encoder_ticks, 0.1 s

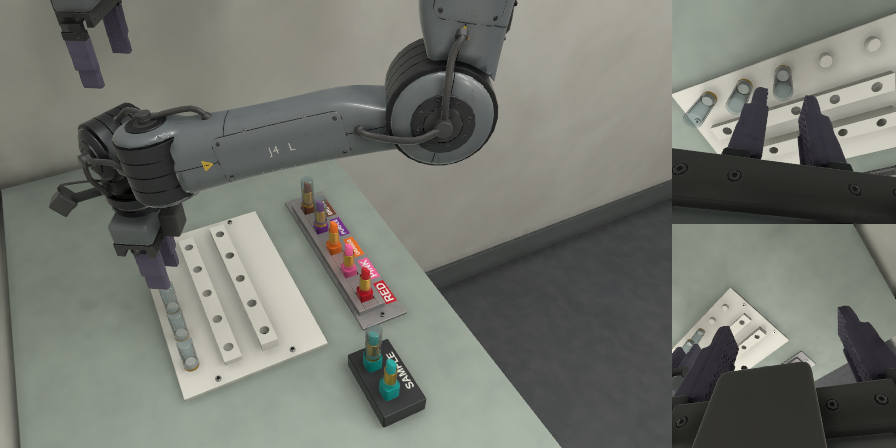R joints 28 -14 -26 69 2 -100 27, 534 22 265, 0 0 -100, 0 -100 0, 94. L joints 0 6 3 82 -38 -80 -144, 408 262 90, -1 0 -100, 3 -100 0, 30. Torso joints 676. Base. Camera 108 760 668, 9 -72 -69, -99 -11 -1
2363,1888,1756,2830,2074,916,2353,94,2047,2114,2086,2978,1613,1133,410,30,676,0,0,2048

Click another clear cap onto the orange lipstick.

2363,1888,1757,2830,2074,915,2352,94,2050,2121,2081,2972,1617,1142,410,30,676,0,0,2048
